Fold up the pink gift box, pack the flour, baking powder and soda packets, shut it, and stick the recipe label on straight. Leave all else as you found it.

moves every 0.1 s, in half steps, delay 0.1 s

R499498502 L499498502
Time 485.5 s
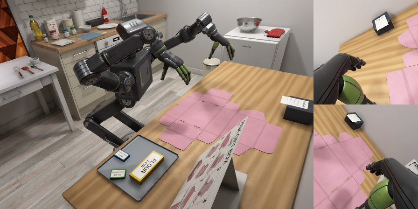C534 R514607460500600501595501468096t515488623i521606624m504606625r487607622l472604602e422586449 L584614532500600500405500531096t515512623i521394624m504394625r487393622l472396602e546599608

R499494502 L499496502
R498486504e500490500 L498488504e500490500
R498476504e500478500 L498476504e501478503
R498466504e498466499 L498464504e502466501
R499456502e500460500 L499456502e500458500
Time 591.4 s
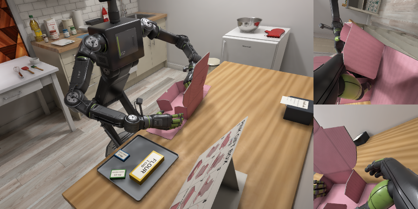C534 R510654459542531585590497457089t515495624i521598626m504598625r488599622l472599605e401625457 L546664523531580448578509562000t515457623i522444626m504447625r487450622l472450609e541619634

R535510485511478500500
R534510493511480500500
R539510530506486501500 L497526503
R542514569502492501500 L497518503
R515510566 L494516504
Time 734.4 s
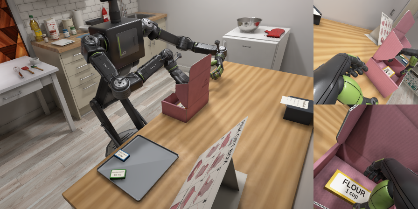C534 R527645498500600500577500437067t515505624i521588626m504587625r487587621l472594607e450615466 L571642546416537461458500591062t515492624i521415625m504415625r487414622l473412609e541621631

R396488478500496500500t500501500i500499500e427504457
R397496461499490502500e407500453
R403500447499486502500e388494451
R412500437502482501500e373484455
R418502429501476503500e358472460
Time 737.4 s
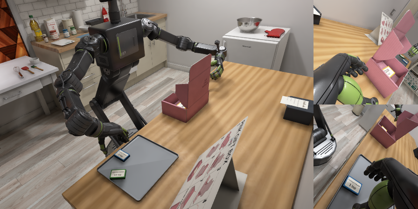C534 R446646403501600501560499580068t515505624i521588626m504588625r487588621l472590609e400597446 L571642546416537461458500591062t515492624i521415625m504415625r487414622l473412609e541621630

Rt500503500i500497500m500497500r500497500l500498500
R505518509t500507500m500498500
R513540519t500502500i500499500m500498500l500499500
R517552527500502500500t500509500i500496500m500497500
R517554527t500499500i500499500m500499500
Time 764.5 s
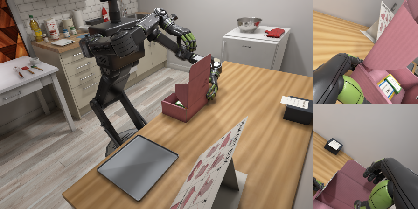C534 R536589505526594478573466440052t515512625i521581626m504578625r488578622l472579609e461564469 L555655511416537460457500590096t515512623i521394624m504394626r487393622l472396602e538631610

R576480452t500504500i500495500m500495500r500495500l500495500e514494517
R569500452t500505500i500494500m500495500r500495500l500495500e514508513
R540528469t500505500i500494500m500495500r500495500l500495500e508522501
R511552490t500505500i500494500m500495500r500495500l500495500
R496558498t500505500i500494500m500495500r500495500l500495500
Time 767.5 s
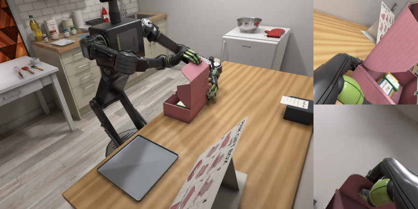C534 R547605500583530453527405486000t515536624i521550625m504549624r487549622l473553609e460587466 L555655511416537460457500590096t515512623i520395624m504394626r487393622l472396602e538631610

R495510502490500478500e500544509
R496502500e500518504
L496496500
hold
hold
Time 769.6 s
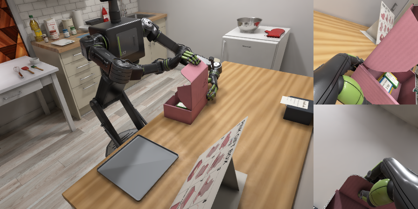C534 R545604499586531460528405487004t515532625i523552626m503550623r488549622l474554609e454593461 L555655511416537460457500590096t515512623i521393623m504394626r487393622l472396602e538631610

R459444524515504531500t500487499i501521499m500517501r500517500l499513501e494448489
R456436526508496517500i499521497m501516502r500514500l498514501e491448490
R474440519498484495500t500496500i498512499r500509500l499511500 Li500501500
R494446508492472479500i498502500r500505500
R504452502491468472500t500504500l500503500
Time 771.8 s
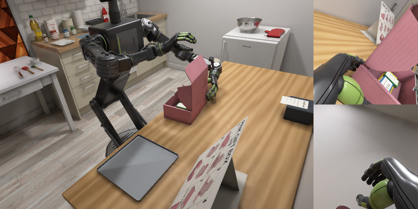C534 R539584505593531480531405494031t515524624i522570625m504570625r488570622l473573609e443582453 L555655511416537460457500590096t515512623i521394624m504394626r487393622l472396602e538631610

R514510478500494500500i499490500e486502492
R518514473t500504500i500494500m500495500r500495500l500495500e484508493
R518518475500496500500t500504500i500496500m500495500r500495500l500495500e491510496
R518518479m500496500r500496500l500495500e496510498
R516520483500498500500t500504500e498514499
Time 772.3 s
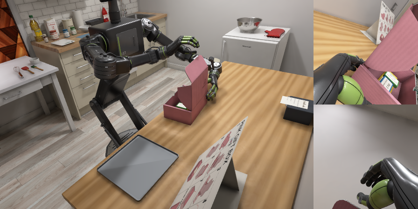C534 R543587500593531483531405495019t515528624i521562625m504564625r488564622l472567609e440583452 L555655511416537460457500590096t515512623i521394624m504394626r487393622l472396602e538631610

R510512491t500499500i500501500e502506501
Rt501506498i500497499m500498499
Rt500502500i500500501m500499500
Rt501507498i500497499m500498499
Rt501512497i500494498m500497499
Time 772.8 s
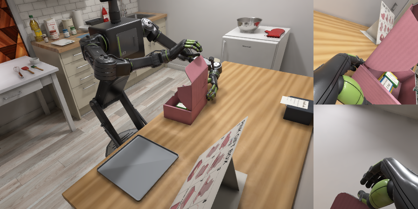C534 R546591497593532484531405495011t515534623i521559625m504560625r488561622l472563609e440584452 L555655511416537460457500590096t515512623i521394624m504394626r487393622l472396602e538631610

Rt500499501i500501500m500501500
hold
R497496501
hold
hold
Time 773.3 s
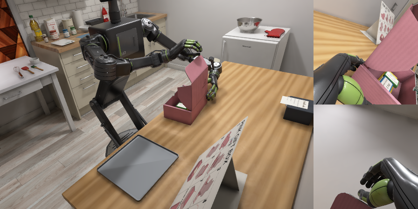C534 R546590497593532484531405495011t515534624i521560625m504560625r488561622l472563609e441584452 L555655511416537460457500590096t515512623i521394624m504394626r487393622l472396602e538631610

hold
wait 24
R494508504499500497500
R489516506500500496500
R480520511501500494500
R472520514499500488500
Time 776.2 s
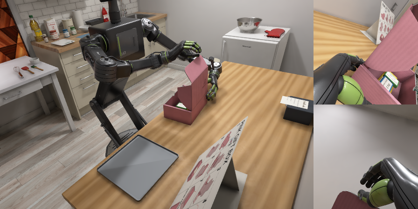C534 R545592498594529484529404495011t515535624i521560625m504561625r488561622l472563609e441586452 L555655511416537460457500590096t515512623i521394624m504394626r487393622l472396602e538631610

R475522511496500479500
R482524505495500472500t499496501e505546509
R488532503496500474500t499495501e508544512
R488538503497500481500t499494501e506540511
R488542503498500490500t498492501e502534510
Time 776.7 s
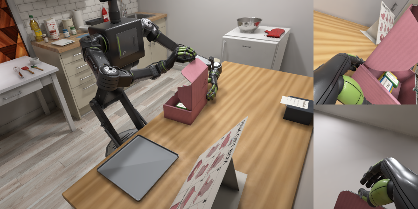C534 R540598501598510483510400499008t516538623i521560625m504561625r488561622l472563609e441597454 L555655511416537460457500590096t515512623i521394624m504394626r487393622l472396602e538631610

R488544501t498491502e499526506 Li500501500
R490542498501500503500t498490502
R491540496502500505500t497490502 Li500503501
R493526497t497491502 Li500506502
Rt497492502 Li500508503
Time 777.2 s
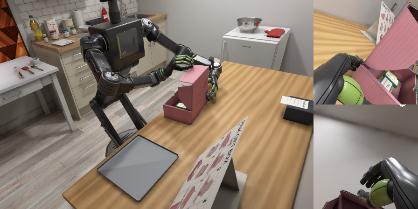C534 R537608501598509483509400499012t516533624i521560625m504561625r488561622l472563609e440603455 L555655511416537460457500590096t515512623i521394623m504394626r487393622l472396602e538631610

Li500508503
Li500508502
hold
Rt498497500
Rt499498500 Li500505501
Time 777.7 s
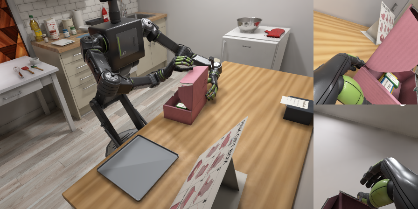C534 R537609501598509483509400498016t514530625i521560625m504561625r488561622l472563609e440604455 L555655511416537460457500590096t515512623i521399625m504394626r487393622l472396602e538631610

hold
Rt499499500 Li500505501
R499496502499500506500t499487499i500511500m500511500r500509500l500510500 Li500506501
R497488507503498519500t500472498i500523500m500520500r500523500l500520501 Li500507502
R494486513505498528500t500466497i500523500m500519500l498522500
R491494516505498533500t501469497m500515500l500515499e495460487 Li499507502
R487506514504502535500t501479497m500508500r500506500l501507499
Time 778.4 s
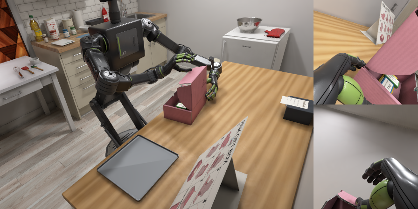C534 R537608502596521484521402497052t514512624i521580626m504578625r488580622l472581610e439601454 L555655511416537460457500590096t515512623i521401626m504394626r487393622l472396602e538631610

R487516514507512534500t502487498r500503500
R487526514506516531500t500491499 Li500504501
R485534513506516527500t500498500
R484538511506516522500t500504501e524512515 Li500502500
R484540511506514520500t500513502e525512518 Li500499499
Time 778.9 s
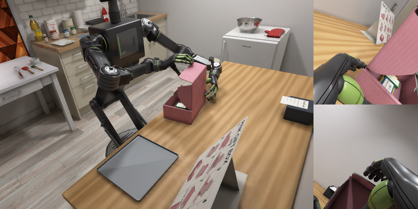C534 R534615506584550478548413488078t515492621i521586625m504585625r488586622l473588609e442597454 L555655511416537460457500590096t515512623i521405627m504394626r487393622l472396602e538631610

R486542507506514520500t500513502 Li500498499
R489544504508514521500 Li500499500
R495546502508514521500t500505501 Li500496499
R496546498508514521500m500496500e518518519 Li500493498
R497538497508512517500m500494500e515512515 Li500492498
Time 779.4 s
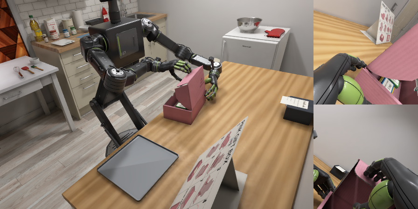C534 R530627508570566472561425476066t515507624i521586625m504589625r488586622l473588609e447602459 L555655511416537460457500590096t515512623i521402626m504394626r487393622l472396602e538631610

R498520499505506509500
hold
R498496499m500500501
Rm500502500
hold
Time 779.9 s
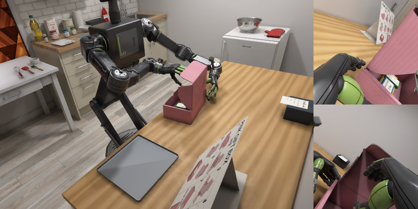C534 R530632508562572470566431470062t515508624i521586625m504584625r488586622l473588609e449604461 L555655511416537460457500590096t515512623i521394624m504394626r487393622l472396602e538631610

hold
hold
hold
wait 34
R469474515 L491498500500494500500
R443446530 L487498501500486500500
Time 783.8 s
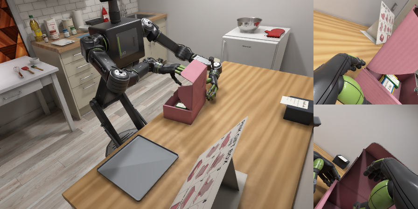C534 R530632508563572471566431470063t515508624i521586625m504586625r488586622l473588609e449604461 L555655511416537460457500590096t515512623i521394624m504394626r487393622l472396602e538631610

R449424526e513470501 L483498504501484498500
R472412514e516452498 L483498504500484500500
R492404503e512448497 L484500502500484500500
R504404495e507450494 L485498500500484500500
R520408485501502503500e506444496 L489498500500490500500
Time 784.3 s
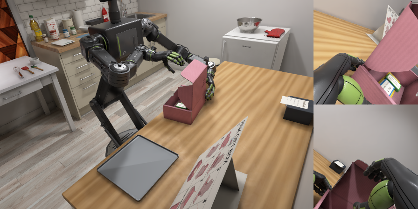C534 R521612512563572470565431470063t515508624i521586625m504586625r488586622l473588609e452595460 L552655511422537449445500584096t515512623i521394624m504394626r487393622l472396602e535634619

R535418476503504508500 L494498499
R556436468506504511500
R570454459509506515500
R580464452509506515500e514472508
R579474454507506514500e517474512 Le500496496
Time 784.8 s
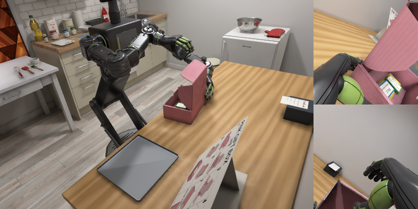C534 R534594505555579472570438464063t515508624i521586625m504586625r488586622l473588609e454584460 L551655511425537446441500581096t515512623i521394624m504394626r487393622l472396602e534634621

R571506457505504509500e513498510
R559538465503502503500e511520509
R526546481499502497500
R491538500496500494500
R472530514494496489500
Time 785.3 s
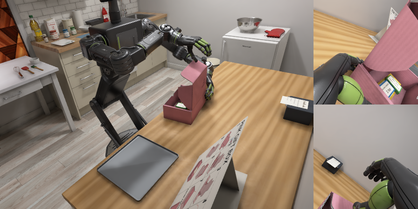C534 R550597495547584473573446460063t515508624i521586625m504586625r488586622l473588609e457584463 L551655511425537446442500581096t515512623i521394624m504394626r487393622l472396602e534634621

R466528518493494486500
R466528518495492487500
R469528517494492489500
R469528515495494491500
R471530516497494492500t499498500
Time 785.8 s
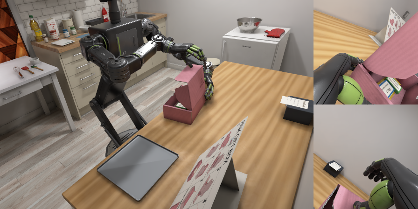C534 R543604500558576472569436467061t515510624i521586625m504586625r488586622l473588609e452591460 L551655511425537446442500581096t515512623i521394624m504394626r487393622l472396602e534634621

R472530514496496494500t499497500e487518494
R472532514496496494500
R472532514496496494500t500496500
R475532511
R484518506499498497500t500496500
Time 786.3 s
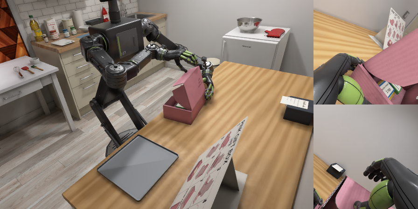C534 R536612504564572472566430472061t515510624i521586625m504586625r488586622l473588609e448597458 L551655511425537446442500581096t515512623i521394624m504394626r487393622l472396602e534634621

Rt500496500
Rt501500500
Rt500502500
Rt500502500
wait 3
R489460504503502503500t500506500m500494500r500494500l500494500
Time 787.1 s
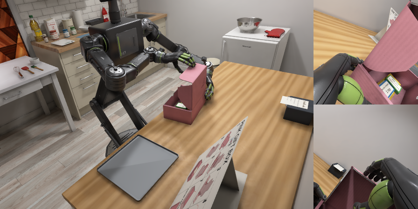C534 R535615505565571472565429473063t515508624i521586625m504586625r488586622l473588609e448599458 L551655511425537446442500581096t515512623i521394624m504394626r487393622l472396602e534634621

R481424509505502509500t500503500i500498500m500499500e515450500
R485428504508504517500t500509500i500495500m500498500e517444501
R495450498512508527500t501509500i500493500m500498500r500496500l500497500e521450507
R501464494516510533500t500504500i500495500m500495500r500495500l500496500
R503468493516508533500t500503500i500495500m500495500l500496500
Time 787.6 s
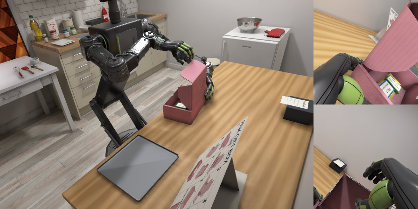C534 R532601505552582476574443465049t515517625i521580625m504582625r488579622l473581609e451589459 L551655511425537446442500581096t515512623i521394624m504394626r487393622l472396602e534634621

R507472490516508533500i500496500m500495500
R515478485517508531500t500506499m500499500
R540494474515504531500t501519496i500491498m500496499
R561518461514502528500t500504500i500497500m500498500
R557548466512500518500t500495501i500501500
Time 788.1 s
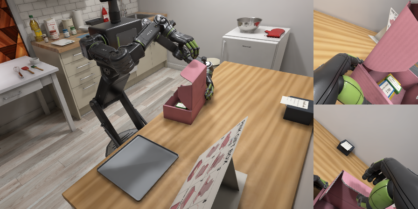C534 R538598501523596487585474454031t516528623i521572625m504576625r488576622l473578609e457582463 L551655511425537446442500581096t515512623i521394624m504394626r487393622l472396602e534634621

R536570477507500510500e503530503
R514558489t500492500
R500532496t500495500
R496520500t499497500
R496518500499500497500
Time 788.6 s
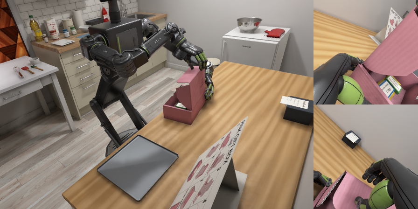C534 R545611497516598491586482452042t516518624i521575625m504575625r488576622l473578609e459587465 L551655511425537446442500581096t515512623i521394624m504394626r487393622l472396602e534634621

R487516505495500491500
R475514511490500483500
R468512514487500479500t499500500
R468512514487500479500
R469512515489500480500
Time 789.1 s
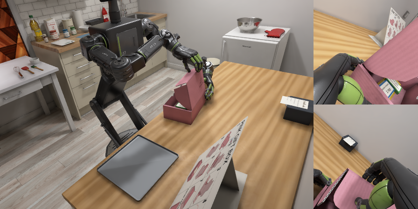C534 R541614499527595484583468454043t515517624i521575625m504575625r488576622l473578609e456591463 L551655511425537446442500581096t515512623i521394624m504394626r487393622l472396602e534634621

R469514515490500478500t499501500
R469516515488500477500
R472516514489500480500
R483510510492500488500t499501501
R492504503e500498500
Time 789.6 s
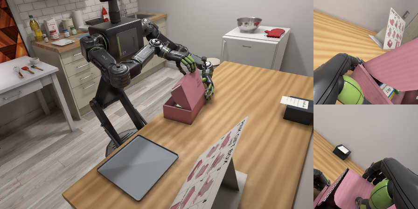C534 R535618503544586475576450458043t515518624i521576625m504576625r488576622l473578609e452597461 L551655511425537446442500581096t515512623i521394624m504394626r487393622l472396602e534634621

hold
hold
Ri500498501
hold
Rt500500499m500498500
hold
Ri500498499
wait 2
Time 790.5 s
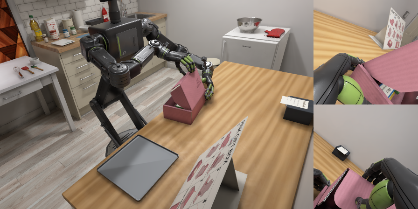C534 R535618503545586475575449459042t515518624i521575626m504575626r488576622l473578609e452597461 L551655511425537446442500581096t515512623i521394624m504394626r487393622l472396602e534634621

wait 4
Rm499499499
hold
hold
hold
Ri501499499
Rt500502500m501498500
hold
Ri500499500
hold
hold
hold
Rt501502500i499498500
hold
Ri499498501
hold
hold
Rm500499500
hold
Ri500499499
hold
hold
Rt501503500
hold
hold
R487508510496502489500m500498500
R477518518489502480500
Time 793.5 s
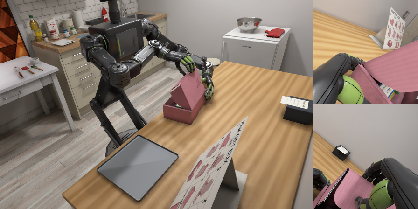C534 R534618503545585474575448459042t515519624i521575625m504576625r488576622l473578609e452597461 L551655511425537446442500581096t515512623i521394624m504394626r487393622l472396602e534634621

R473526521487502479500i501498500
R476530520490500483500
R479534517493500486500t501501500
R482534512495500487500
R483536508494500489500e496522505
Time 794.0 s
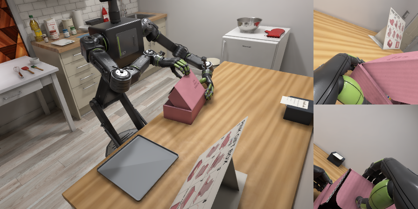C534 R529625507558575467565433463040t515520624i522575625m504575626r488576622l473578609e452605463 L551655511425537446442500581096t515512623i521394624m504394626r487393622l472396602e534634621

R484538506493500490500t501500500m500499499e496520505
R489538506495500491500i499499500e495524507
R492536503495500491500t501499500e493524506
R495524502e498514505
hold
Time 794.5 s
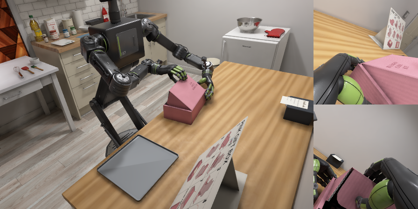C534 R526634509564568463559427467040t515520624i521574625m504574625r488576622l473578609e450611464 L551655511425537446442500581096t515512623i521394624m504394626r487393622l472396602e534634621

Rt501499500
Rm500501500 Li501500500
Ri500500499
Rm500501501
Ri500501500
R498500499
R498500499501500498500t500499501
hold
Li500499500
hold
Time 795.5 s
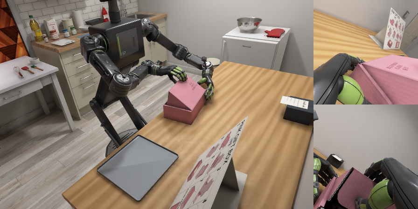C534 R526635509564568463559426467042t515518625i521575625m504576626r488576622l473578609e450611465 L551655511425537446442500581096t515512623i521394624m504394626r487393622l472396602e534634621

hold
hold
hold
Rt500500499
Rm500499499
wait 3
Rt500502500i500499500r500494500l500495500
R496508498500500500500t500507500i500497500m500498500
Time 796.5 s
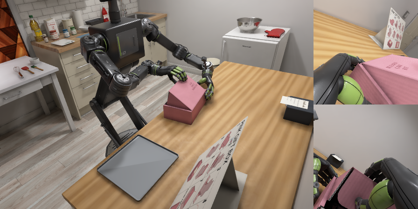C534 R526635509564568463559426467043t515518624i521575625m504575625r488576622l473578609e450611465 L551655511425537446442500581096t515512623i522394624m504394626r487393622l472396602e534634621

R496524498501502503500i500496500
R496530498505502509500t500508500r500499499l500498500
R499520497512500518500t500508499i500496500m500498500r500498499l500498500 Li499501500
R502512496515500526500m500498500r500499500l500497500
R502508496516500529500t500504499i500498500r500500501e502486495 Li500502501
